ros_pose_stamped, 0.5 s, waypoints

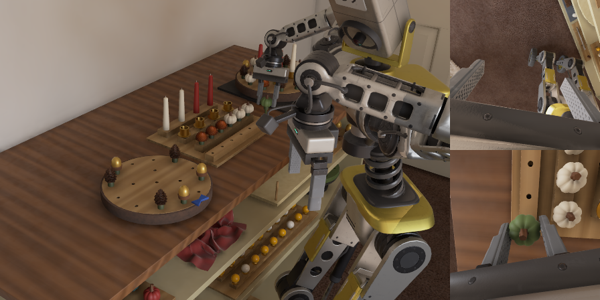R 122 -571 88, 15 26 -95, 87 -50 0, 40. L 295 341 356, 0 0 -100, 0 -100 0, 110. Base. Camera 608 1184 914, -17 -86 -49, -98 18 3
right_pose: {position: {x: 0.1219, y: -0.5714, z: 0.0882}, orientation: {x: -0.856, y: -0.494, z: -0.132, w: 0.077}}
right_gripper: {position: 0.0403}
left_pose: {position: {x: 0.2955, y: 0.3411, z: 0.3559}, orientation: {x: -1.000, y: 0.000, z: 0.000, w: 0.000}}
left_gripper: {position: 0.1100}
base: {forward: 0.0000, left: 0.0000, turn_left: 0.000}

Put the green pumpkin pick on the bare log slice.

right_pose: {position: {x: 0.1947, y: -0.4827, z: 0.1129}, orientation: {x: -0.856, y: -0.494, z: -0.133, w: 0.079}}
right_gripper: {position: 0.0303}
left_pose: {position: {x: 0.2956, y: 0.3411, z: 0.3557}, orientation: {x: -1.000, y: 0.000, z: 0.000, w: 0.000}}
